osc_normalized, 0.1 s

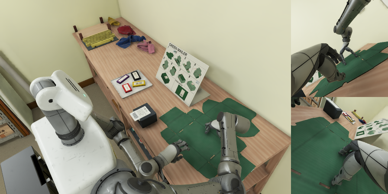R 679 -61 17, 2 1 -100, 4 100 1, 91, tips 10 -4 134, 25 103 137, 7 104 134, -11 108 131. L 456 -43 68, 71 0 -70, -70 1 -71, 42, tips 14 -22 134, 25 -80 135, 6 -80 135, -11 -81 131. Base. Camera 47 -455 1016, 37 64 -68, 79 -60 -13

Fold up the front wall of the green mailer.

[0.000, 0.000, 0.000, 0.000, 0.000, 0.000, -0.69, 0.000, -0.009, 0.000, 0.000, 0.000, 0.000, 0.000, 0.000, 0.000, 0.000, 0.000, 0.000, 0.000, 0.000, 0.000, 0.000, 0.000, 0.000, 0.18, 0.000, 0.000, 0.000, 0.000, 0.000, 0.000, 0.000, 0.000, 0.000, 0.000, 0.000, 0.000, 0.000, 0.000, 0.000]
